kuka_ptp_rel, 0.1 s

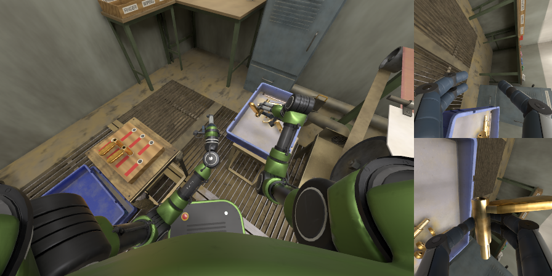R joints 24 18 115 5 -109 -71, 614 -344 713, 70 43 -57, 20 65 74, 21, tips 0 -20 146, 12 18 145, -12 18 146. L joints -46 -1 108 -94 -40 -115, 569 -38 691, 91 11 -40, 42 -25 87, 51, tips 0 34 145, 12 -33 146, -12 -33 146. Torso joints 292. Base. Head -4 58. Camera 102 -6 1284, 53 -4 -85, -7 -100 0

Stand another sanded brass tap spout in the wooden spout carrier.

R: PTP_REL {A1 -2.23, A2 2.26, A3 -2.88, A4 0.04, A5 -0.08, A6 -1.60}
R: GRIP(5.8)
L: PTP_REL {A1 0.41, A2 0.23, A3 -1.08, A4 -2.80, A5 0.28, A6 1.05}
L: GRIP(50.8)
